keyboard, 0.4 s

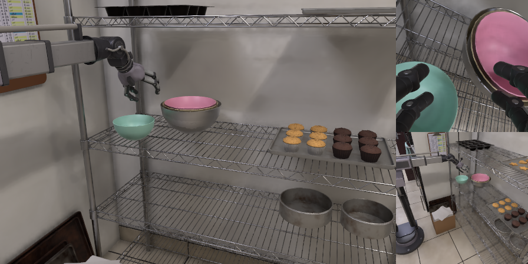R -200 268 1260, 32 71 62, 94 -34 -10, 69, tips 19 -43 146, 18 43 147, -18 42 147, -18 -42 147. Camera 448, 0 32 95, 100 1 0

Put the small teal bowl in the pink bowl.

> a29 r4 s1 i6 e10 j10
